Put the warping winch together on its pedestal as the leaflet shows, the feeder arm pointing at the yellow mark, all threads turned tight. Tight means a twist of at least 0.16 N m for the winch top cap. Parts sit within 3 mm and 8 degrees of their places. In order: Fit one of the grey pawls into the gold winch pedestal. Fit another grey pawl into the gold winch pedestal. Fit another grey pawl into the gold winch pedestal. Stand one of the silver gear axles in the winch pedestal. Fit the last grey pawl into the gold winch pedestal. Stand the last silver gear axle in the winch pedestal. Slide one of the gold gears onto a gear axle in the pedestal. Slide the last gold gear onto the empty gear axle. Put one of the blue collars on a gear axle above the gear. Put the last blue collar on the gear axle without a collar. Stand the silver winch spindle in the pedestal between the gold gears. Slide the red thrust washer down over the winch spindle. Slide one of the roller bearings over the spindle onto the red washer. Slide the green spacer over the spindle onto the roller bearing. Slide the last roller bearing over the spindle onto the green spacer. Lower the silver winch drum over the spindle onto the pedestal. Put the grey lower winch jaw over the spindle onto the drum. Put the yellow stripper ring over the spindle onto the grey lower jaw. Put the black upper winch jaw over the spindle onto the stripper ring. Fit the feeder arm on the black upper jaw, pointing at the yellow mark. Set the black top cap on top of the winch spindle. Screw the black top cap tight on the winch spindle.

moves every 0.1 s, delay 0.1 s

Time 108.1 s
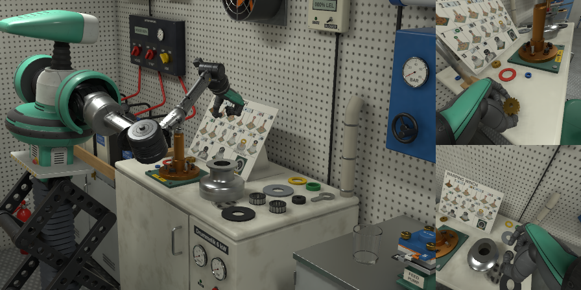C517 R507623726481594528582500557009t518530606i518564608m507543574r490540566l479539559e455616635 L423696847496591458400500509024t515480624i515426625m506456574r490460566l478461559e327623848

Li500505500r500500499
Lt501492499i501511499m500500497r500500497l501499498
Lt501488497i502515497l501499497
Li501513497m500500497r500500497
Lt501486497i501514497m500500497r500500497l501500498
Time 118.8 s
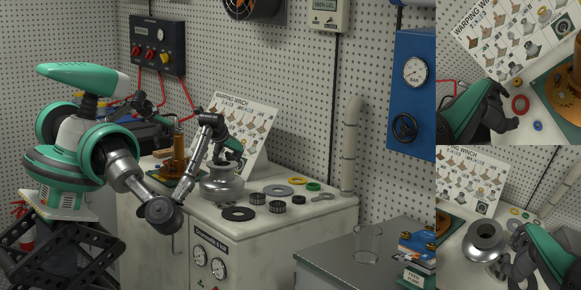C517 R507661726481594528582500557009t518530606i518564608m507543574r490540566l479539559e464676647 L448678833500600500418500442032t515485624i515421625m506456574r490460566l479461560e364673855

L541513512512526505500
L544514513514530504500
L542514513515532503500
L537514512515531502500
L526516508513526501500
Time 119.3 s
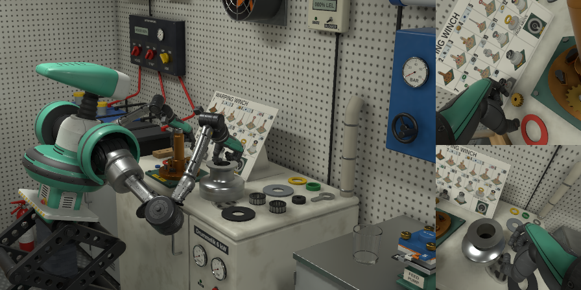C517 R507661726481594528582500557009t518530606i518564608m507543574r490540566l479539559e464676647 L468684839497597522401500485037t515489624i515418625m506456574r490460566l479461560e373672854

L515516504510520501500
L506511501506512500500
hold
L500501500
hold
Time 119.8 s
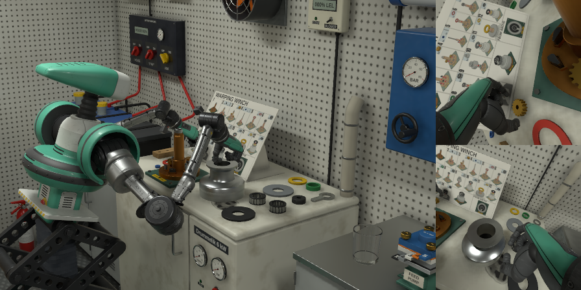C517 R507661726481594528582500557009t518530606i518564608m507543574r490540566l479539559e464676647 L474689841503594534400500509037t515489624i515418625m506456574r490460566l479461560e374673853

hold
L499507500
L498515500
L498520501
L498518501
L499511500
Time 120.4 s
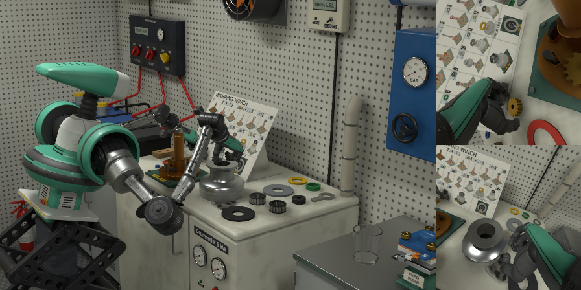C517 R507662726481594528582500557009t518530606i518564608m507543574r490540566l479539559e464676647 L473694841503594534400500509037t515489624i515418625m506456574r490460566l479461560e372675853

hold
hold
Lt501496500i500503500
Lt501494500i500505500
hold
Li500505500
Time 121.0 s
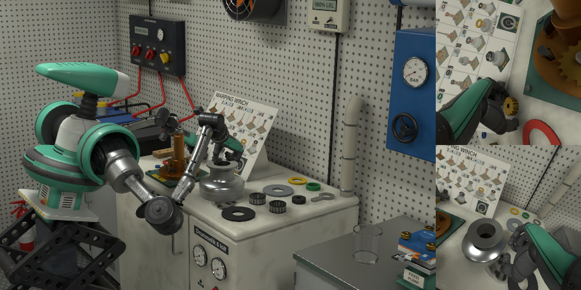C517 R507662726481594528582500557009t518530606i518564608m507543574r490540566l479539559e464676647 L473696841503594534400500509033t514486624i515420625m506456574r490460566l479461560e371675853

Lt501496500i500505500
Li500505500
Lt501496500i501505500
Lt501496500i501505500
Lt501496500
Lt501496500i500505500
Lt501496500i501500500
Lt501496500
Lt501496500
Lt501495500
hold
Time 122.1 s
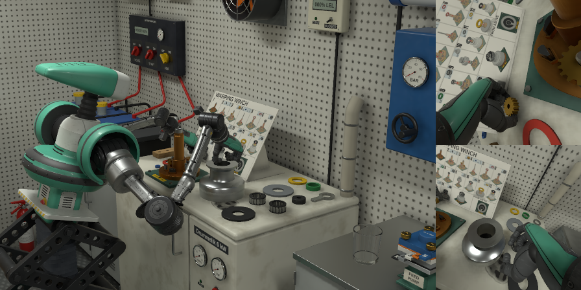C517 R507661726481594528582500557009t518530606i518564608m507543574r490540566l479539559e464676647 L473696842503594534400500509024t514479624i515425625m506456574r490460566l479461560e371675853

Li500504500
Lt502492499i501509499m500500497r500499498l500500498
Lt502486497i501514497r500500497l501500497
Li501514497m500500497r500500497
Lt502485497i501514497m500500497r500500497l501499497
Li502514497m500500497r500500497
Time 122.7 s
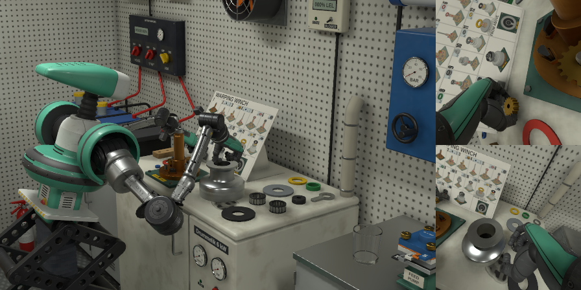C517 R507662726481594528582500557009t518530606i518564608m507543574r490540566l479539559e464676647 L473696841503594534400500509021t514478624i515428625m506456571r490460563l479461557e371675853

Lm500500497r500500497l500500498
Lm500500497r500500497l500500498
hold
L501495499m500500497r500499497l500499498
L502483498
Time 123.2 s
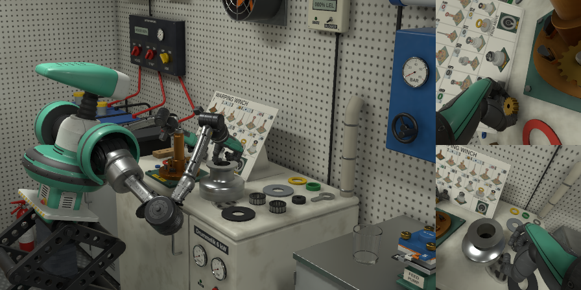C517 R507661726481594528582500557009t518530606i518564608m507543574r490540566l479539559e464676647 L473696841503594534400500509021t514478624i515428625m506456566r491460559l479460554e371675853

L506467491t501487497i501512498m500499497l500499498
L509456480500500500500t501486497i502513498r499499499
L513453466500500501500t500487497i501512498l500499499e538479494
L515457454501499502500t501487497i502514497r499499499
L517466444501499502500t501486497i502515497r500498499
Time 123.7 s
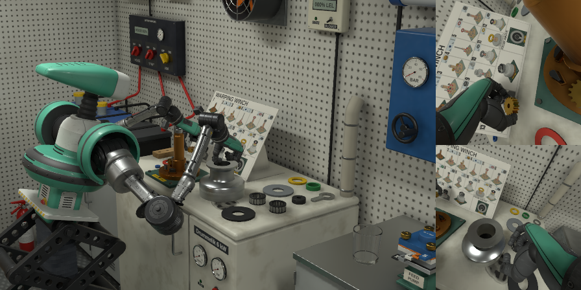C517 R507661726481594528582500557009t518530606i518564608m507543574r490540566l479539559e464676647 L476681834503594534400499509021t515477624i515427626m506455563r490458557l478458551e381670852

L518476438501499502500i502515497
L517487436501499502500
L515497436e540489469
L509505441e528486478
L499509451e515482489
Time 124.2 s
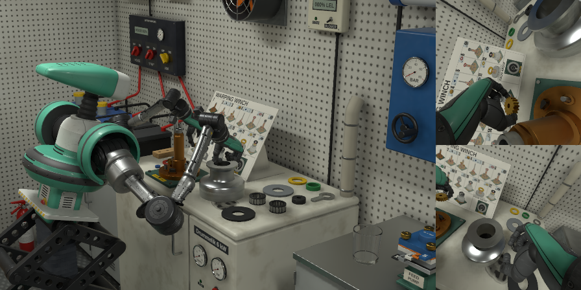C517 R507662726481594528582500557009t518530606i518564608m507543574r490540566l479539559e464676647 L485671804499593535400496507021t515477624i516427626m506455563r490457556l478458551e404662839

L485510462499501498500e504488499
L472508470498501497500e496499504
L467508479498501497500e493507507
L472507489499501498500
L482506497
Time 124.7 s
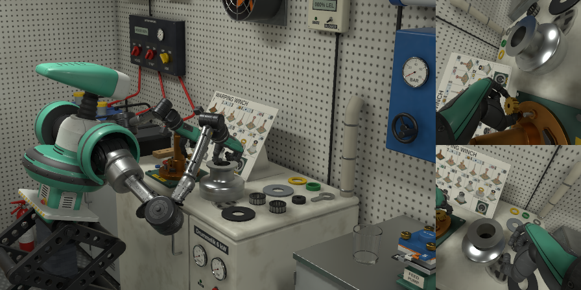C517 R507662726481594528582500557009t518530606i518564608m507543574r490540566l479539559e464676647 L477675786502594534400499508021t515477624i516427626m506455563r490457556l478458551e407658838

L492502501
hold
hold
hold
L499500500
L498502500
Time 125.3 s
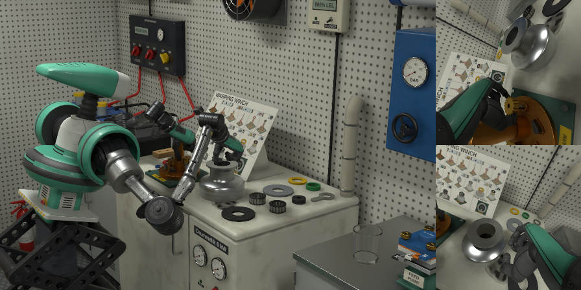C517 R507662726481594528582500557009t518530606i518564608m507543574r490540566l479539559e464676647 L472677785503594534400500509021t515477624i516427626m506455563r490457556l478458551e405660839

L498503500500500499500
L498503500
L499503500
L499504500
L500505500
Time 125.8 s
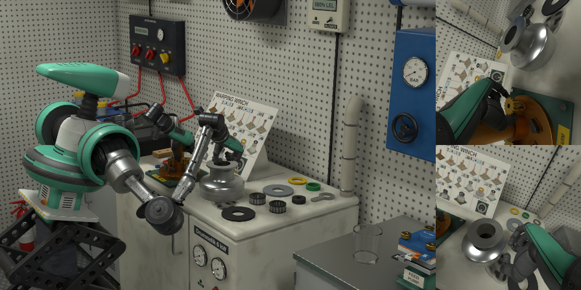C517 R507662726481594528582500557009t518530606i518564608m507543574r490540566l479539559e464676647 L472678785504594534400501509021t515477624i516427626m506455563r490457556l478458551e404661840

L500505500
L500505500
L499505500
L499505500
L500505500
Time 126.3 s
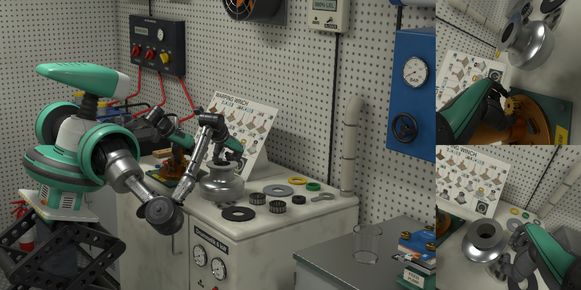C517 R507662726481594528582500557009t518530606i518564608m507543574r490540566l479539559e464676647 L472681785504594534400501509021t515477624i516427626m506455563r490457556l478458551e404663840

L500505500
L500505500
L499505500
L499505500
L500505500
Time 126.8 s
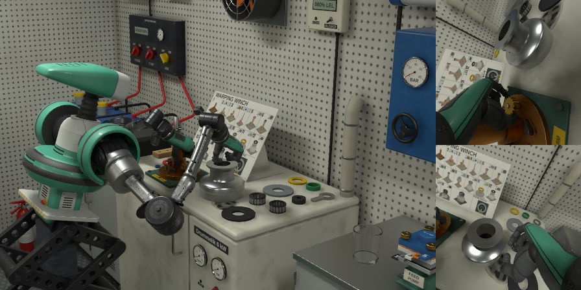C517 R507662726481594528582500557009t518530606i518564608m507543574r490540566l479539559e464676647 L472684785504594534400501509021t515477624i516427626m506455563r490457556l478458551e403664840

L500505499
L500503500
hold
L500499500
hold
